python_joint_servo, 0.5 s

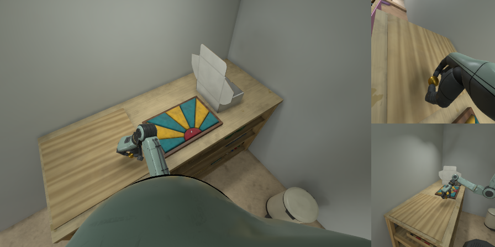R joints -6 6 104 32 -90 -55, 524 163 69, 0 0 -100, 40 92 0, 13, tips 23 33 128, 23 78 131, 8 53 77, -13 50 69. Torso joints 763. Base. Camera 100 -19 872, 56 -15 -82, -27 -96 0
arm.servo_j([-0.101, 0.108, 1.813, 0.553, -1.568, -0.955])
arm.gripper.move(0.013)
arm.move_thumb(0.023, 0.033, 0.128)
arm.move_index(0.023, 0.078, 0.131)
arm.move_middle(0.008, 0.053, 0.077)
arm.move_ring(-0.013, 0.050, 0.069)
torso.move(0.763)
base.move(0.000, 0.000, 0.000)

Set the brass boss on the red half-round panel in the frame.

arm.servo_j([0.133, 0.382, 1.430, 0.650, -1.731, -1.383])
arm.gripper.move(0.000)
arm.move_thumb(0.023, 0.040, 0.126)
arm.move_index(0.025, 0.068, 0.127)
arm.move_middle(0.008, 0.053, 0.076)
arm.move_ring(-0.013, 0.052, 0.068)
